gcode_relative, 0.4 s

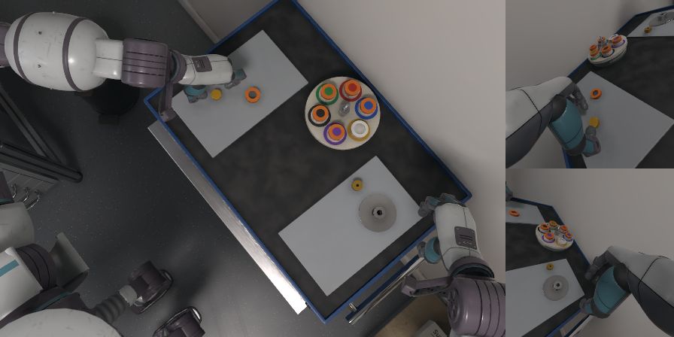R 770 -224 155, 1 1 -100, 82 57 1, 46, tips 21 25 153, 34 92 155, 9 91 155. L 644 308 36, 0 0 -100, -96 28 0, 25, tips 24 -27 133, 25 -90 135, 9 -54 93. Base. Camera 486 -25 1042, 10 13 -99, 77 -63 0

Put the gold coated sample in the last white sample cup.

T1 G91 G1 X0.0 Y0.0 Z0.0 A0.0 B0.0 C0.0 S46.9
T2 G91 G1 X0.0 Y0.2 Z-3.1 A0.0 B-0.3 C-0.1 S25.1
